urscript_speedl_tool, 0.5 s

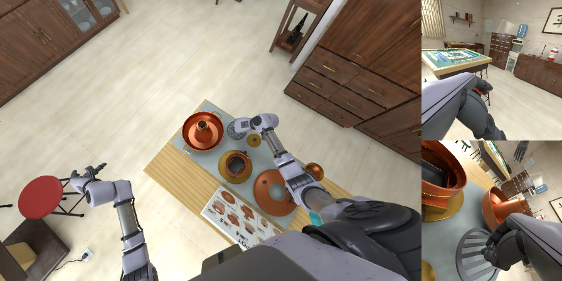R 160 864 354, -5 94 34, -99 0 -15, 5, tips 16 37 123, 22 59 125, 5 55 124, -12 41 58, -27 39 53. L -530 699 96, -26 72 64, 94 3 34, 96, tips 15 12 123, 26 -105 124, 5 -106 125, -16 -106 122, -40 -102 103. Base. Camera 954, 0 95 31, 100 0 0

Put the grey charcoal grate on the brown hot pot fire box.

speedl(in_tool([0.149, 0.044, -0.154, 0.01, 0.00, 0.00]), a=5) # right
rq_move(255) # right
set_thumb([0.000, 0.000, 0.000]) # right
set_index([0.000, -0.002, 0.000]) # right
set_middle([0.000, 0.000, 0.000]) # right
set_ring([0.000, 0.001, -0.002]) # right
set_little([-0.001, 0.003, -0.004]) # right
speedl(in_tool([0.000, 0.000, 0.000, 0.00, 0.00, 0.00]), a=5) # left
rq_move(0) # left
set_thumb([0.000, 0.000, 0.000]) # left
set_index([0.000, 0.000, 0.000]) # left
set_middle([0.000, 0.000, 0.000]) # left
set_ring([0.000, 0.000, 0.000]) # left
set_little([0.000, 0.000, 0.000]) # left
set_base([0.000, 0.000, 0.000])
